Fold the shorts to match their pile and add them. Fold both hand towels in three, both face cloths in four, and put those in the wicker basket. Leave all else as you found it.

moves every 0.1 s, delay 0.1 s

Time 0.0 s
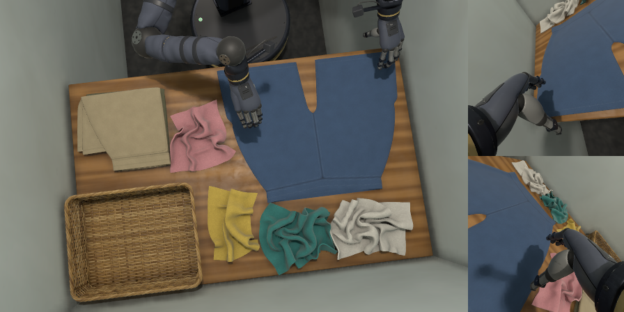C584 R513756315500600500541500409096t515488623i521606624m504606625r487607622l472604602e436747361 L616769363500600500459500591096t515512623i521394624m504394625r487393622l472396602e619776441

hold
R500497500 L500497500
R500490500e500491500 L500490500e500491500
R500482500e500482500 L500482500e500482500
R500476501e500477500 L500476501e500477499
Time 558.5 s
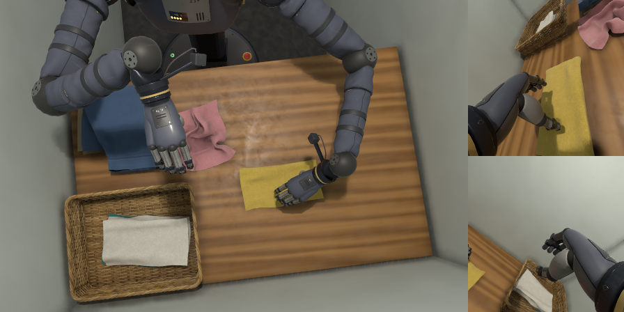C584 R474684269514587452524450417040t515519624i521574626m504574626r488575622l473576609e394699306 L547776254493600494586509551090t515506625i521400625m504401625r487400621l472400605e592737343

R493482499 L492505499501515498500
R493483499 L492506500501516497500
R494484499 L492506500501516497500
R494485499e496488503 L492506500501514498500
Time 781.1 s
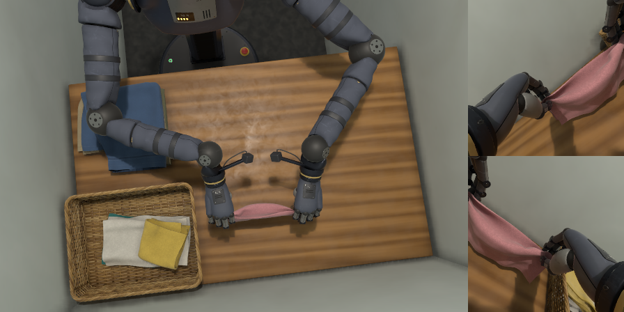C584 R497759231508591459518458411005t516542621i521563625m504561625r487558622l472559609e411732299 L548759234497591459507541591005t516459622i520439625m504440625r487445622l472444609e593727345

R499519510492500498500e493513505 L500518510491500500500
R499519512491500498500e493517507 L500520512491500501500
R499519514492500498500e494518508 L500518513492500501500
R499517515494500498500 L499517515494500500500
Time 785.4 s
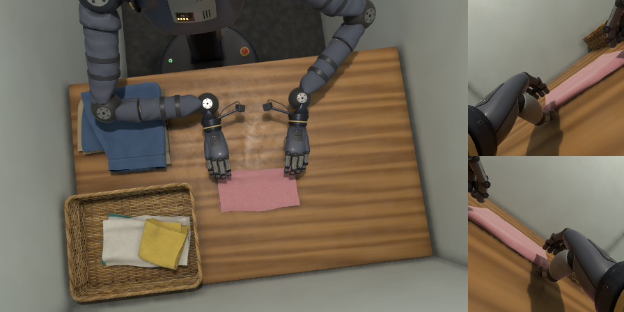C584 R494783268514574434515433427039t515520624i521574625m504574625r487575621l473577609e403758313 L546783271495574433505567574040t515480624i521426625m504426625r487425622l473424609e598750385

R499499518 L498499518
R499499514 L499500515
R499500510 L500500510
R500500506e501499499 L500499505
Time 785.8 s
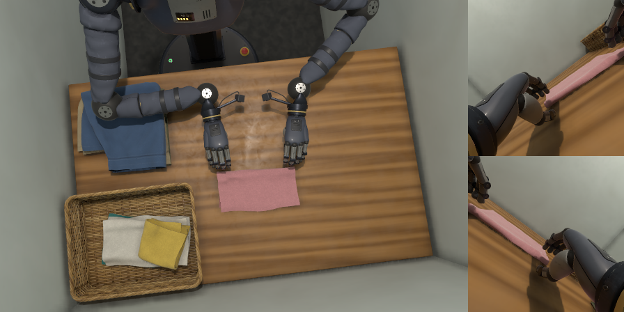C584 R494783276514574434515433427039t515520624i521574625m504574625r487575621l473577609e403760316 L545783279495574433505567574040t515480624i521426625m504426625r487425622l473424609e600748390

hold
hold
hold
hold
R499493499502499500500t500498500i500501500m500502500r500501500l500501500 L500495500t500502500i500498500m500499500r500498500l500498500
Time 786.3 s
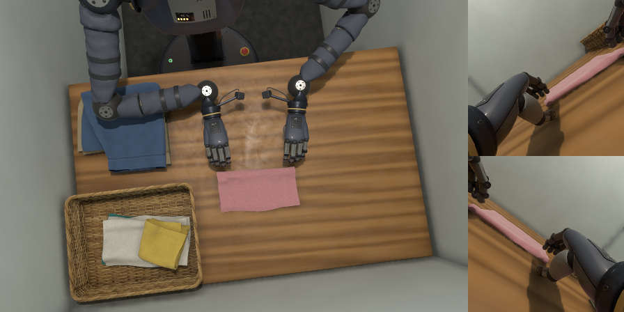C584 R494783277514574434515433427039t515520624i521574625m504574625r487575621l473577609e403760315 L545783280495574433505567574040t515480624i521426625m504426625r487425622l473424609e600747391

R499484498503498501500t500496500i500504500m500504500r500503500l500504500 L501489498502501499500t500504500i500496500m500496500r500496500l500496500
R499475496505496501500t500496500r500504500 L503480494504502499500r500496500l500496500
R500472494507494502500t500496500m500503500l500503500 L505475491505502500500t500504500i500497500m500496500r500496500l500496500
R501476492507492503500t500497500i500503500m500503500r500503500l500503500e491478487 L507476490505502500500i500497500
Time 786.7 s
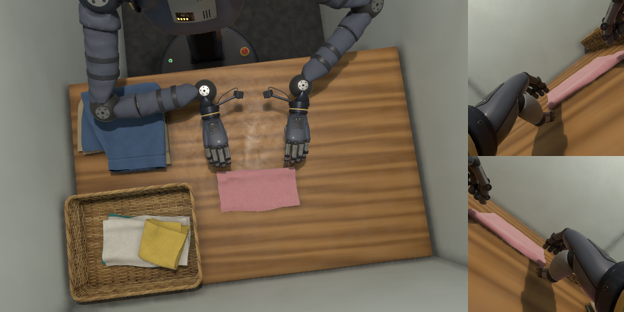C584 R494777276515577438518436425045t515517624i521577625m504577626r487577621l473580609e401757313 L546778279495576436507565576046t515483624i521423625m504423625r487422622l473420609e602743389

R502484492507490504500t500497500i500503500m500503500r500503500l500503500 L507481490504502499500t500503500i500497500m500498500r500497500l500497500
R503489492507487504500 L507485490504501499500m500498500
R504492491507485504500t501497500i500503500m500502500r500502500l500502500 L508489490504501500500t501502500i500498500m500498500r500498500l500498500
R504494489507485504500i500502500 L510489489504502500500
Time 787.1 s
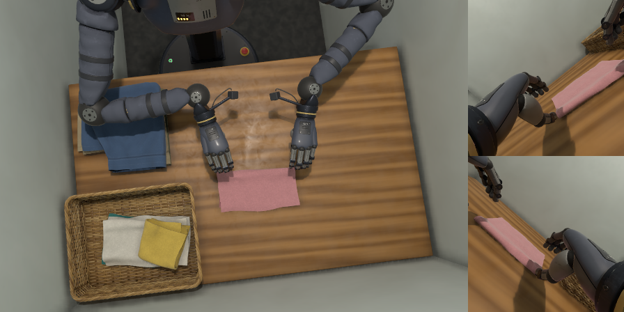C584 R495770274519584450533446422052t514514624i521580625m504581626r487581621l472583609e397748309 L549770275494581441509559580052t514486624i521420625m504420625r487419622l473417609e605735385

R505495488506485504500t500497500i500502500m500502500r500502500l500502500 L511490488504502499500t500502500i500498500m500498500r500498500l500499500
R506494488506485504500 L511490487504501499500
R507494486507485505500t500498500i500502500m500502500r500503500l500502500e494472490 L512490486504501500500t500502500i500498500m500498500l500499500
R508495486507485505500m500502500r500502500e498470489 L512490486504502500500l500499500
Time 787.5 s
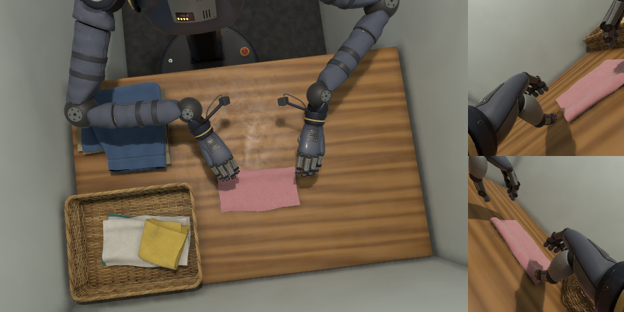C584 R497768269523590463553456427057t515511624i521582625m504582626r487583621l472585609e392739305 L553766270493584446512554583056t515488624i521418625m504418625r487417622l472415609e606730381

R508496486507485504500t500498500i500502500m500502500r500502500l500502500 L512490487504502499500t500502500i500498500m500498500r500498500l500498500
R507497487507485504500m500502500 L511491489503501499500i500499500
R508497487506485504500t500498500i500502500m500502500r500502500l500502500 L511491490503501500500t500502500i500498500m500498500r500498500l500498500
R509499487505485505500 L510492490504502500500i500499500
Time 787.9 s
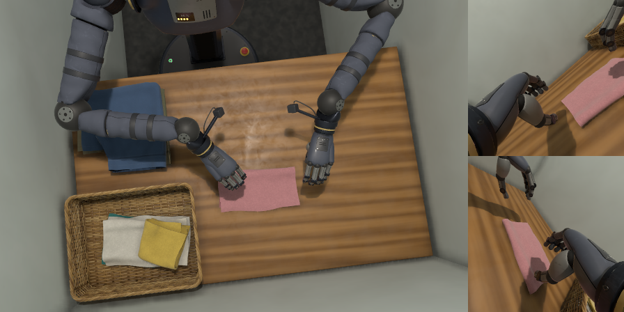C584 R501766264523595478571468438060t515509624i521584625m504584625r487585621l472588609e392727301 L558762264493587451514549586059t515490624i521416625m504416625r487416622l472413609e607726378

R511501487504484505500t500498500i500502500m500502500r500502500 L511492491504502499500t500502500i500498500m500498500r500498500l500499500
R514504487503484505500 L511493492503502499500
R516506487502485505500t500498500i500502500r500501500l500501500 L511493493503502499500t500502500i500498500m500498500r500498500l500498500
R518508487502485505500i500501500r500501500 L511493493504501499500
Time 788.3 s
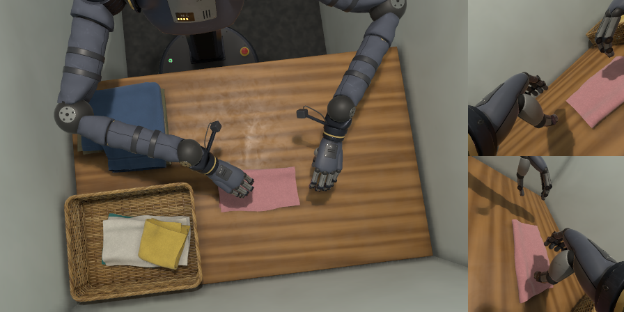C584 R506767258520597488586477454064t515507624i521586625m504587625r487587621l472589609e399717297 L563759261492590456517544588063t515492624i521414625m504414625r487414622l472412609e607723375

R519510488502484506500t500498500i500502500m500501500r500502500l500501500 L511493493504501499500t500502500i500498500m500498500r500498500
R519511490501483506500t500499500i500501500 L510494493503502499500t500502500
R519511491501483505500t500498500i500502500m500502500l500501500 L510495494503502500500t500502500i500498500m500498500r500498500l500498499e500491494
R516510492501484505500t500499500i500501500 L509495495504502500500t500502500e500492495
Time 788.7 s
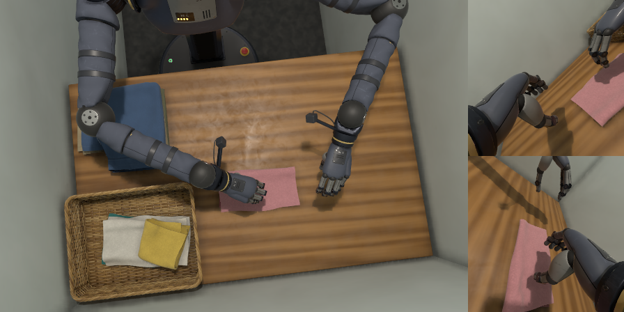C584 R513771253513599495596486475067t515506624i521588625m504587625r487589621l472590609e413719296 L568756258492592461520539590066t515493624i521412625m504412625r487412622l472411609e607720372

R514511495501484505500t500499500r500501500l500501499 L508494496503501499500l500497499
R512515497501486505500 L508495496503501499500
R511519500501488505500 L509495496504502499500
R508519500500490504500l500503499 L507495497503502499500
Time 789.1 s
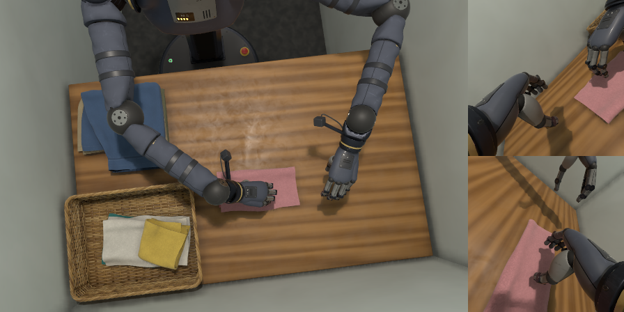C584 R520776251506600500600494498069t515505624i521589625m504589625r487590621l473589609e431723298 L571754256492594466522534591069t515495624i521411625m504411625r487411622l473410609e607718370

R505516500499493502500 L504497498502501499500
R501510500499497501500 L501499499501501500500
L500499500
hold
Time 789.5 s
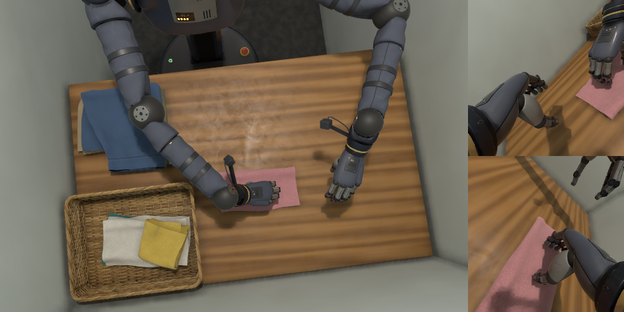C584 R522783251503600500600497509069t515505624i521589625m504589625r487590621l473590609e443725301 L574753255492595470525531592069t515495624i521411625m504411625r487411622l472409609e606718368

hold
hold
hold
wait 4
Re502504501
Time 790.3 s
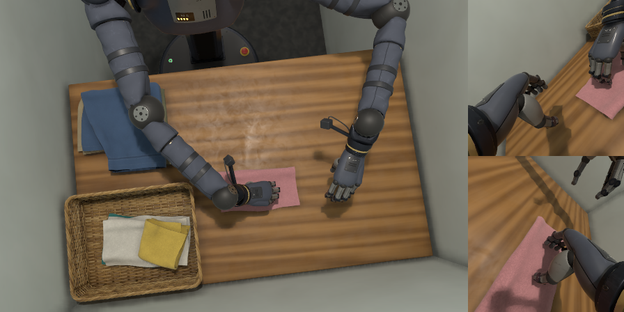C584 R522783251502600500600498508069t515505624i521589625m504589625r487590621l473590609e442725301 L574753255492595470525531592069t515495624i521411625m504411625r487411622l472409609e606718368

Re504509503
Re504510503
Re504510503
Re506510504
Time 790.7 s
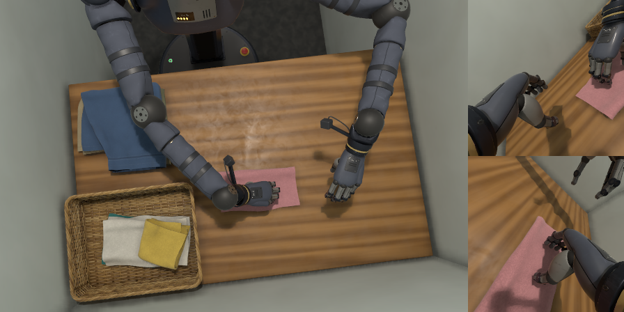C584 R522783251502600500600498508069t515505624i521589625m504589625r487590621l473590609e443728303 L574753255492595470525531592069t515495624i521411625m504411625r487411622l472409609e606717368

R500499500500499500500e507509504
R500500500e508511506
Re507511506
Re507508506
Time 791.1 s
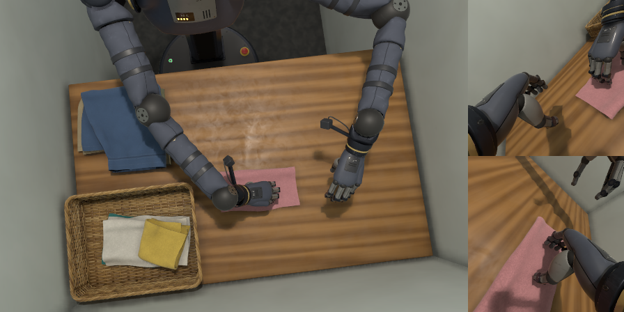C584 R522783251503600500600497509069t515505624i521589625m504589625r487590621l473590609e446732304 L574753255492595470525531592069t515495624i521411625m504411625r487411622l472409609e606718368

Re507507506
hold
hold
hold
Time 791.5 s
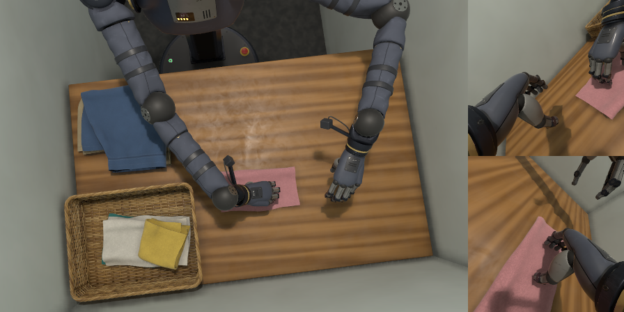C584 R522783251503600500600497509069t515505624i521589625m504589625r487590621l473590609e448735307 L574753255492595470525531592069t515495624i521411625m504411625r487411622l472409609e606718368

R500502500
R500504500
R500507500
R499509500500500501500
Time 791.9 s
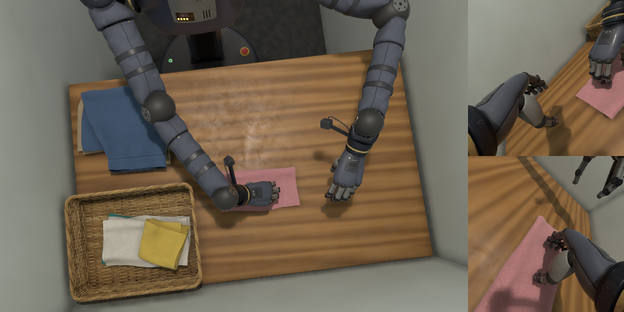C584 R522784251502600500600498509069t515505624i521589625m504589625r487590621l473590609e448735307 L574753255492595470525531592069t515495624i521411625m504411625r487411622l472409609e606718368

R500508501
R500506500
R500503500
hold
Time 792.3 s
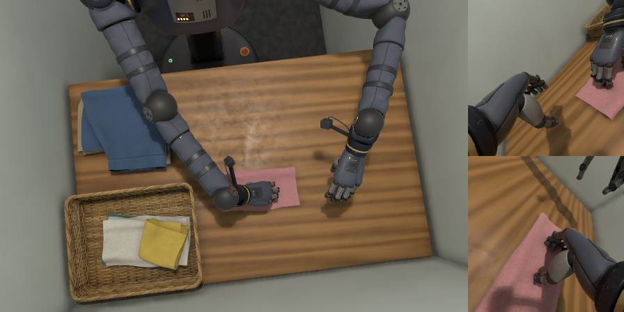C584 R522787251501600500600499509069t515505624i521589625m504589625r487590621l473590609e449735307 L574753255492595470525531592069t515495624i521411625m504411625r487411622l472409609e606718368

Rm500501500
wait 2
R500501500500500499500i500501500m501501500e495500498
R500501500500500498500e494501497
hold
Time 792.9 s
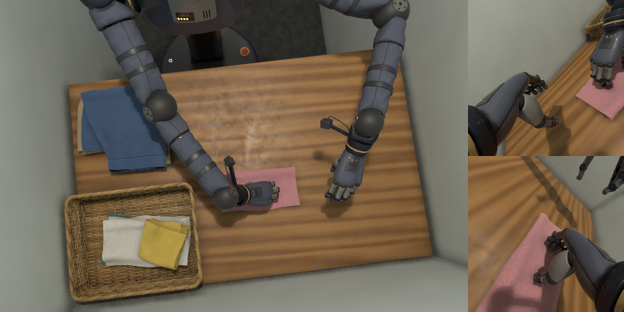C584 R522787251502600500600498509070t515504624i521589625m504589625r487590621l473590609e449735307 L574753255492595470525531592069t515495624i521411625m504411625r487411622l472409609e606718368

Rt501500501
hold
hold
Rm500501500
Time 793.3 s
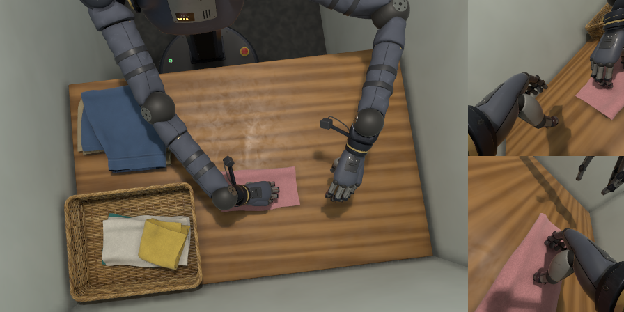C584 R522787251503600500600497509070t515504625i521589625m505589625r487590621l473590609e448735306 L574753255492595470525531592069t515495624i521411625m504411625r487411622l472409609e606718368

Rt500503500i500498500m499499500r500494500l500496500
Rt500510500i500494500m500497500
Rt501517499i500491500m500495499
Rt501517499i500491500m500495500r500498500l499500499
Rt501515498i500491499m500493499r500495500l499498498e496498499
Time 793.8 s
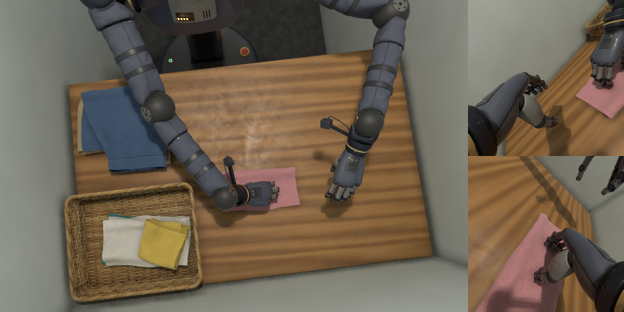C584 R522787251503600500600497509060t515511625i521585625m504587625r487584621l474583611e448735306 L574753255492595470525531592069t515495624i521411625m504411625r487411622l472409609e606718368

Rt501513498i500490499m500491500r500491500l499495498
Rt500508498i500491499m500491499r500490500l499493498
Rt500503500m500493500r500491500l499493499
Rt499499500i500497500m500495500r500494500l500494500
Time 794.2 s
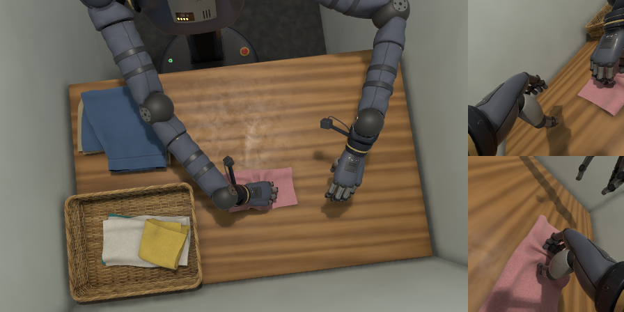C584 R522787251503600500600497509034t516527623i521574625m504578625r487576621l473578609e447734306 L574753255492595470525531592069t515495624i521411625m504411625r487411622l472409609e606718368

R499500500500500499500t499497501i500500501m500498501r500498500l500498500e495498496
Rt499495501i500502501r500502500l500502500
Rt500494502i500503501m500501501r500504500l500504500
Rt500497501i500501500r501500500l500500501
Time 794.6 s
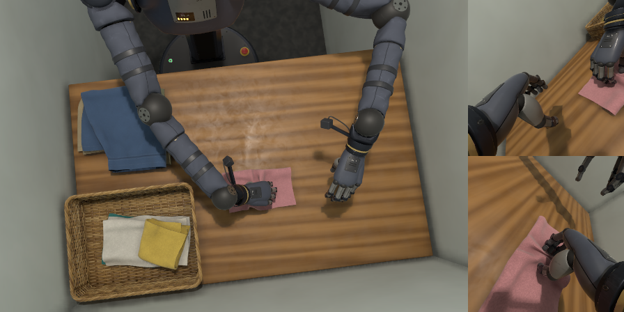C584 R522787251504600500599496509033t515525623i521572625m504574625r487572621l472574609e446733305 L574753255492595470525531592069t515495624i521411625m504411625r487411622l472409609e606718368

Rt500505500i500496500m500498500r500495500l500495500
Rt501513497i500492499m500496499r500494500l500494500e498498498
R500501500501500499500t501517495i500490498m500494498
Rt501515496i500491498m500494499r500496500l500497500
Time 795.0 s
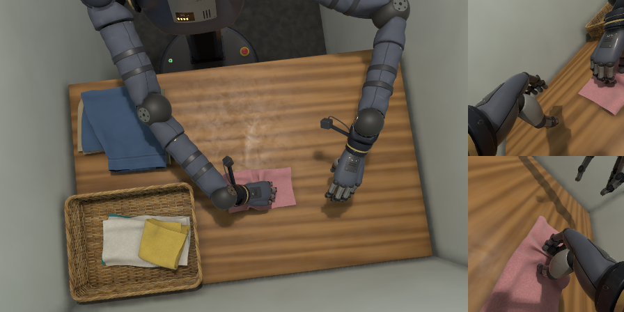C584 R522787251504600500599496509030t515526624i521570625m504573625r487569621l472571609e445733305 L574753255492595470525531592069t515495624i521411625m504411625r487411622l472409609e606718368

R500500500500500499500l500497500
R500500500i500495499m500497500r500497500l500497500e495497498
R499500500500500499500t500506499i500494499m500497500r500498500l500497500
Rt500507498m500497499r500497500
